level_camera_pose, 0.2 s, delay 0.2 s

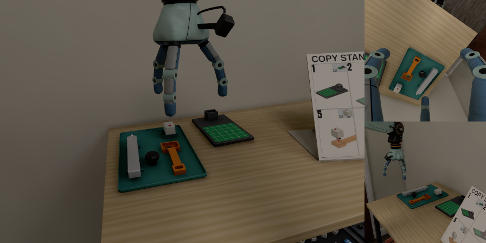R -2 117 408, 0 100 0, -97 0 -24, 137, tips 0 -77 147, 66 38 147, -66 38 147. Base. Camera 355, -2 39 92, 100 4 0
R499529352500600500403500476137t500500500i500500500m500500500 B500500500

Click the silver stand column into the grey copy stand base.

R489533365500600498402501520107t500513500i485491500m515491500
